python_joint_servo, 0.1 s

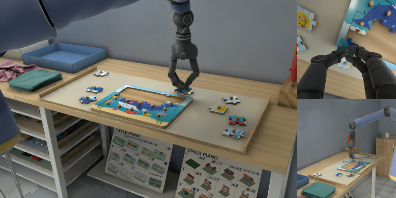R joints 108 33 -121 95 -69 13 29, 829 -225 82, 1 -1 -100, -51 86 -1, 1, tips 0 -12 177, 15 13 179, -15 8 177. Torso joints 604. Camera -133 -891 570, 67 60 -43, 65 -76 -4
arm.servo_j([1.890, 0.576, -2.107, 1.649, -1.196, 0.219, 0.515])
arm.gripper.move(0.001)
arm.move_thumb(0.000, -0.012, 0.177)
arm.move_index(0.015, 0.013, 0.179)
arm.move_middle(-0.015, 0.008, 0.177)
torso.move(0.604)

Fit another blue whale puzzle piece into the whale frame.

arm.servo_j([1.900, 0.589, -2.094, 1.781, -1.191, 0.193, 0.583])
arm.gripper.move(0.000)
arm.move_thumb(0.000, -0.008, 0.175)
arm.move_index(0.015, 0.008, 0.177)
arm.move_middle(-0.015, 0.008, 0.176)
